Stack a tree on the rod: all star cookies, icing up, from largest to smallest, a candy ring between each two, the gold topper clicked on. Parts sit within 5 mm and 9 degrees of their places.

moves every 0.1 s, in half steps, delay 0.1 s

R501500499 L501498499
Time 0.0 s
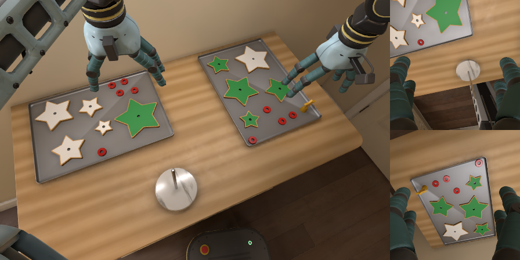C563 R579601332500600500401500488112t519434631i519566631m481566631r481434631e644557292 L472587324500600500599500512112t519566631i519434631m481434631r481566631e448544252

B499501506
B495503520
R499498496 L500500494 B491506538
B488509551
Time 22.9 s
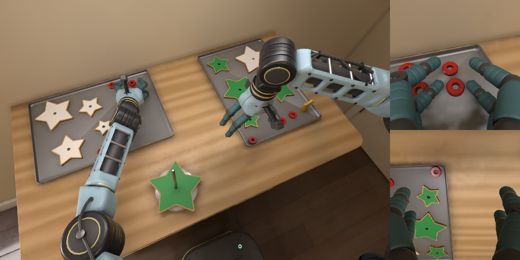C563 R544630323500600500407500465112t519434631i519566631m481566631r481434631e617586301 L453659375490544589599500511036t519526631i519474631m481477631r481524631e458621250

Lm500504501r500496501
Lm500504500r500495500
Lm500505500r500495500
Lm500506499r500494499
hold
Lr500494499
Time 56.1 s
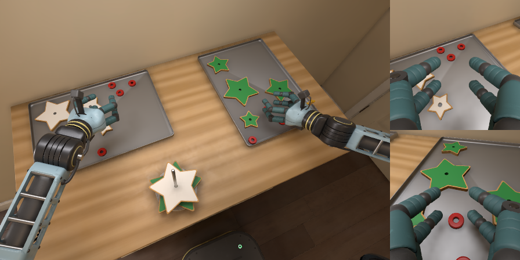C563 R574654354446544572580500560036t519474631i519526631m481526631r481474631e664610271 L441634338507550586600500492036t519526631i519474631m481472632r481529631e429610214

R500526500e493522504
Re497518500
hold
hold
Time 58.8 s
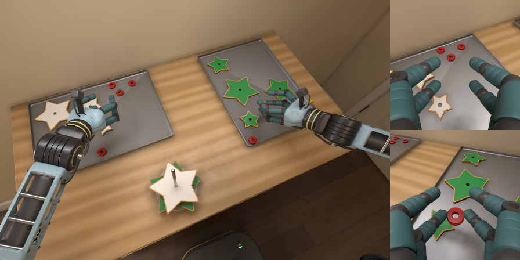C563 R564642345437544564572500570036t519474631i519526631m481520634r481481633e664610271 L441634338507550586600500492036t519526631i519474631m481472632r481529631e429610214

R419452423501466501500
R419452423499466501500
R419452423499466501500
R419452423500466500500
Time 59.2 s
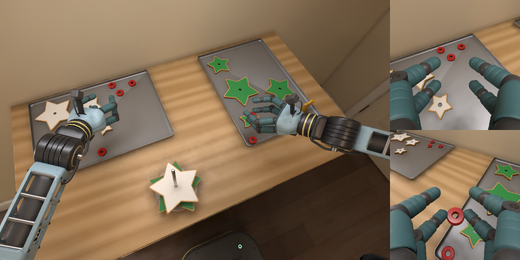C563 R549633331426544551556500583036t519474631i519526631m481520634r481481633e661611275 L441634338506550586600500492036t519526631i519474631m481472632r481529631e429610214

R419452423500466500500
R420452424500468500500e449510553
R420452424500468500500
R420452424501466501500
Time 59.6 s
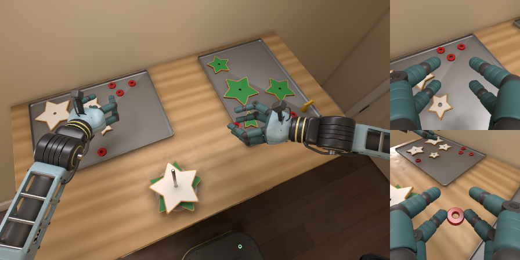C563 R534625318417544534539500592036t519474631i519526631m481520634r481481633e653614283 L441634338506550586600500492036t519526631i519474631m481472632r481529631e429610214

R419450423501466501500
R419450423499466501500
R420452424499468501500
R421452426500468500500
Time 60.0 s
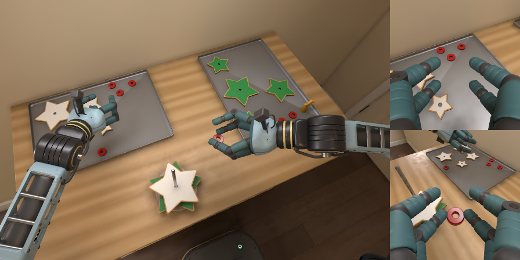C563 R519616304412544517519500598036t519474631i519526631m481520634r481481633e641615293 L441634338506550586600500492036t519526631i519474631m481472632r481529631e429610214

R424454429501468501500
R437462439501474501500
R454472453499480501500
R475482472
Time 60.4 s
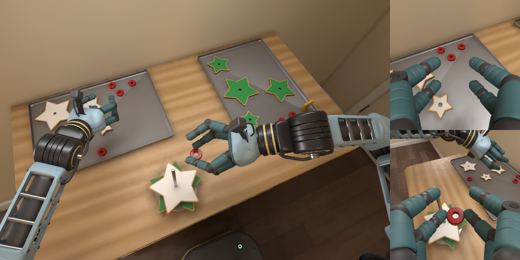C563 R505609291410544500500500600036t519474631i519526631m481520634r481481633e625614301 L441634338506550586600500492036t519526631i519474631m481472632r481529631e429610214

hold
R501498496501498501500
hold
hold
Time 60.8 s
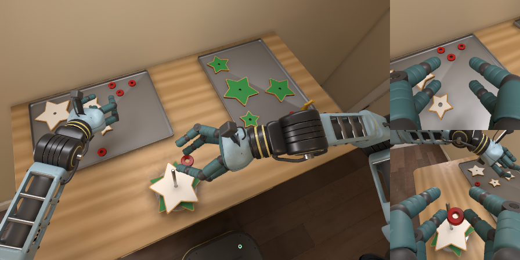C563 R502606288410544496495500600036t519474631i519526631m481520634r481481633e620613302 L441634338507550586600500492036t519526631i519474631m481472632r481529631e429610214

R483500489
R465500479501500499500
R456500476
R465502479
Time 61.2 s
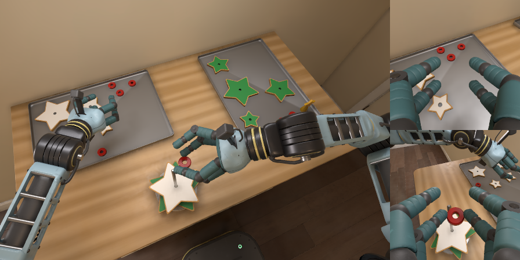C563 R499607286410544496495500600036t519474631i519526631m481520634r481481633e617613303 L441634338506550586600500492036t519526631i519474631m481472632r481529631e429610214

R480506486501500499500
R492510491
R499514496
R501518499
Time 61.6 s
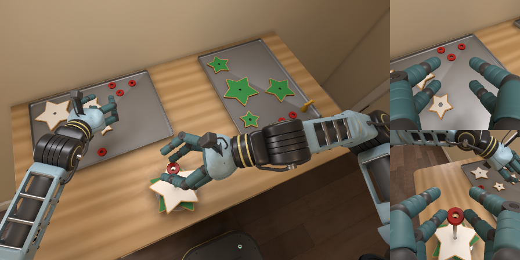C563 R494608284411545496495499600036t519474631i519526631m481520634r481481633e612612304 L441634338507550586600500492036t519526631i519474631m481472632r481529631e429610214

R503526500
R504540499
R503560497e513528493
R503578497e516536490
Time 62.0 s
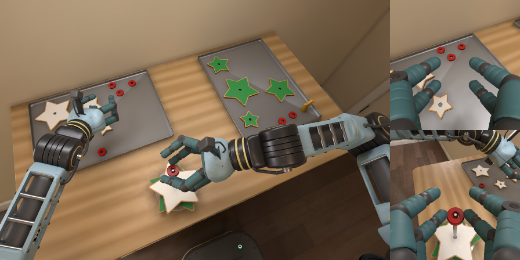C563 R494611284411545496495499600036t519474631i519526631m481520634r481481633e613615303 L441634338507550586600500492036t519526631i519474631m481472632r481529631e429610214

R503590497e516542487
R503594500e517544486
R503594500
R503592497
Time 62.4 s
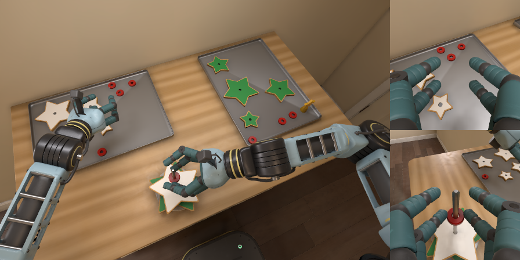C563 R494628284411545496495499600036t519474631i519526631m481520634r481481633e616622301 L441634338507550586600500492036t519526631i519474631m481472632r481529631e429610214

R503584497
R503574497
R504556499
R503536497
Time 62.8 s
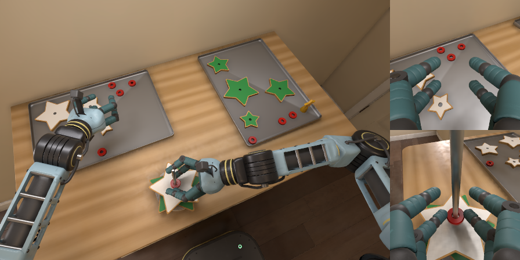C563 R494643284411545496495499600036t519474631i519526631m481520634r481481633e618630298 L441634338507550586600500492036t519526631i519474631m481472632r481529631e429610214

R501518499
R501506499
hold
hold
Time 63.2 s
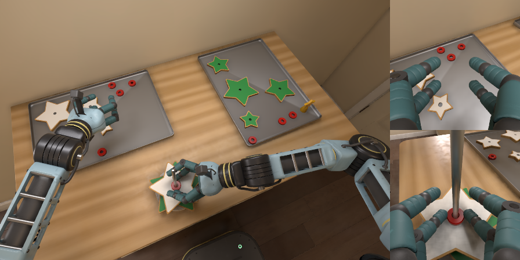C563 R494648283411545496495499600036t519474631i519526631m481520634r481481633e619632297 L441634338507550586600500492036t519526631i519474631m481472632r481529631e429610214

hold
hold
R503498500
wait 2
R504498499
hold
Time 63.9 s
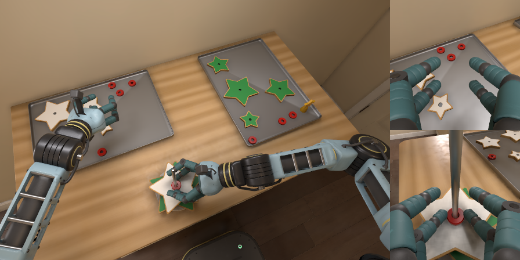C563 R494648284411545496495499600036t519474631i519526631m481520634r481481633e619632297 L441634338507550586600500492036t519526631i519474631m481472632r481529631e429610214

hold
hold
Rm500505500r500495500
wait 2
Rm500503499r500496499
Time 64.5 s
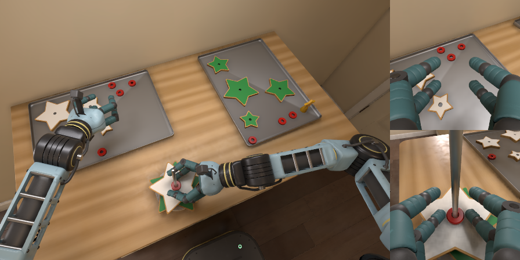C563 R495648284411545496495499600036t519474631i519526631m481524634r481477633e619632297 L441634338507550586600500492036t519526631i519474631m481472632r481529631e429610214

Rm500503499r500497499
Rm500503499r500497499
Rm500503499r500497499
Rm500503499
Rm500502499r500498499
